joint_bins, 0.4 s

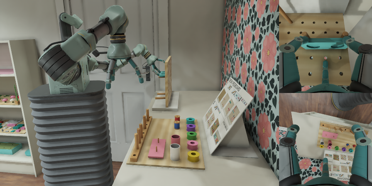R joints 144 77 -107 118 -128 155 104, 304 -409 351, 0 0 -100, 57 82 0, 142, tips 0 -82 147, 71 41 147, -71 41 147. L joints 58 57 -27 81 99 -94 -41, 637 462 233, 64 -19 -74, -10 94 -33, 100, tips 0 58 146, 50 -29 147, -50 -29 147. Torso joints 398. Base. Camera 305 -1263 530, 8 96 -26, 99 -10 -5

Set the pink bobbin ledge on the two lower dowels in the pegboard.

128 128 128 128 128 128 128 255 128 128 128 128 128 128 128 128 128 125 135 129 138 134 126 134 182 128 128 128 129 128 128 128 128 128 128 128 128 128
